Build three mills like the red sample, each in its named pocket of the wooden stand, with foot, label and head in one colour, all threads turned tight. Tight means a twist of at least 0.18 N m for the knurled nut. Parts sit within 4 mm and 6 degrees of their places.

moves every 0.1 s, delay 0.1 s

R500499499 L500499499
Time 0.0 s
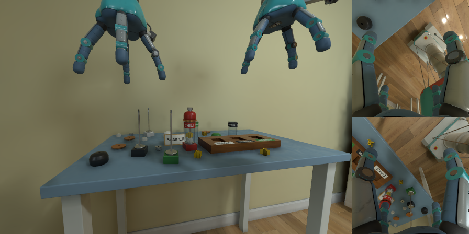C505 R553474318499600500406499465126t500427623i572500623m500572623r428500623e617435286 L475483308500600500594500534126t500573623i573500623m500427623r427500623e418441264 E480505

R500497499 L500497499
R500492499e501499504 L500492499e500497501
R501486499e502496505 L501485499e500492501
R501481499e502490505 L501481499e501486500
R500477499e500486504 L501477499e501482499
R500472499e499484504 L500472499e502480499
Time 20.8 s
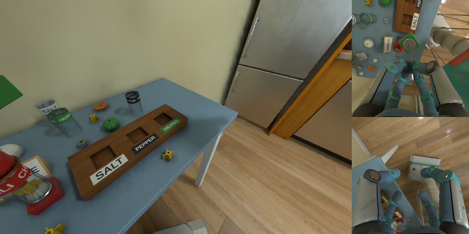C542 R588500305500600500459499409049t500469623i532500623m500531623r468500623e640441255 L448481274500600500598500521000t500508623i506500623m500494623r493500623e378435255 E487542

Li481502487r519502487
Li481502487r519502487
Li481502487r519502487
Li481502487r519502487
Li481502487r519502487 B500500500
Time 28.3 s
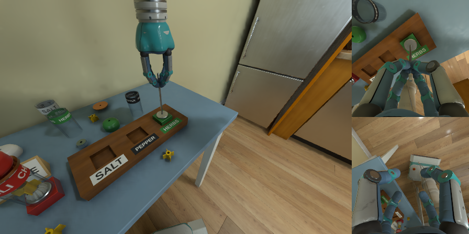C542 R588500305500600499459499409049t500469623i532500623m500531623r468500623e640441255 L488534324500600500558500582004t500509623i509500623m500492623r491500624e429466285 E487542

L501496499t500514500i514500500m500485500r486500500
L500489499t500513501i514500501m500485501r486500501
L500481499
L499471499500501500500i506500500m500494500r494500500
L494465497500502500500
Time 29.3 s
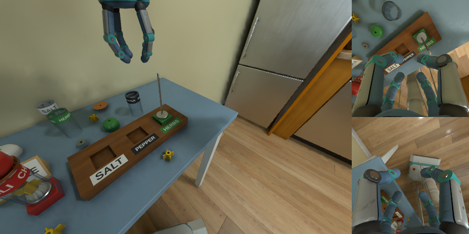C542 R588500305500600499459499409049t500469623i532500623m500531623r468500623e640441255 L478516321500600500560500580036t500525623i524500623m500475623r475500623e413455282 E487542

L447496483500503500500e453492478
L447498483499503500500
L447499483
L448500483500502501500
L448500483500503501500
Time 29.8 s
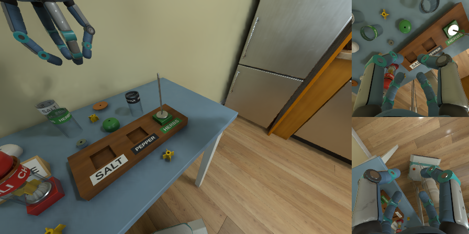C542 R588500305500600499459499409049t500469623i532500623m500531623r468500623e640441255 L446515312501600500565500576036t500525623i525500623m500475623r475500623e387452269 E487542

L447501483500503500500
L447502484500503500500
L447502484500503500500
L448502483499503501500
L448502483499502501500
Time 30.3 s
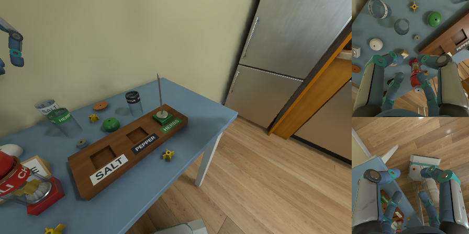C542 R588500305500600499459499409049t500469623i532500623m500531623r468500623e640441255 L417516304501600500569499573036t500525623i525500623m500475623r475500623e369452250 E487542

L448503483500502500500
L447503483500503500500e485496463
L447504483500503500500e488495465
L448504484500503500500
L448505484
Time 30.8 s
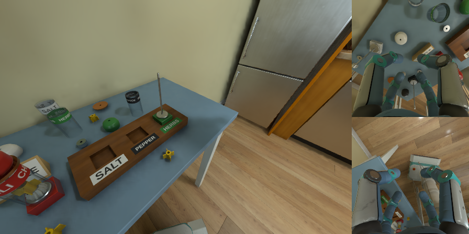C542 R588499305500600499459499409049t500469623i532500623m500531623r468500623e640441255 L389518296500600500572500569036t500525623i525500623m500475623r475500623e359450230 E487542

L447506483500502501500
L448507483500503501500
L452508484500503500500
L458510487500503500500
L470511491
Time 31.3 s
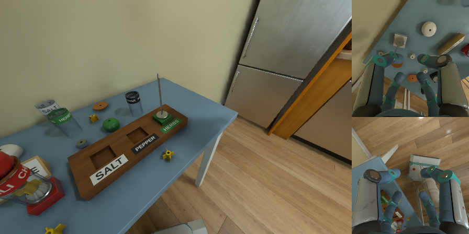C542 R588500305500600499459499409049t500469623i532500623m500531623r468500623e640441255 L361523287500600500575500566036t500525623i525500623m500475623r475500623e356451217 E487542

L483509494
L493504497
hold
hold
L502507502
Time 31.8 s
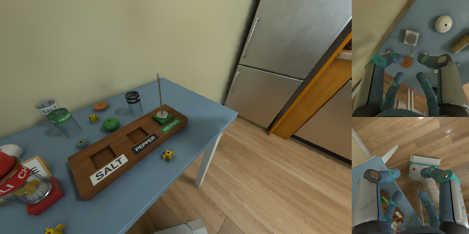C542 R588500305500600500459499409049t500469623i532500623m500531623r468500623e640441255 L351527285500600500576500565036t500525623i525500623m500475623r475500623e355452215 E487542

L503515505
L502523504
L501525502500501500500
L500521500
L500514500
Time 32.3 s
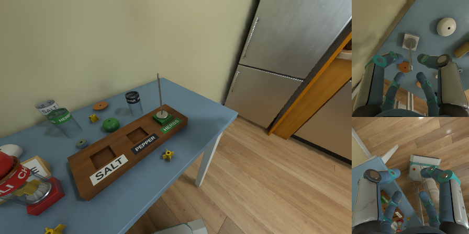C542 R587500305500600499459499409049t500469623i532500623m500531623r468500623e640441255 L352536286500600500577500564036t500525623i525500623m500475623r475500623e355456218 E487542

L500506499
L501501499
hold
hold
Lt500496500i496500500m500504500r504500500
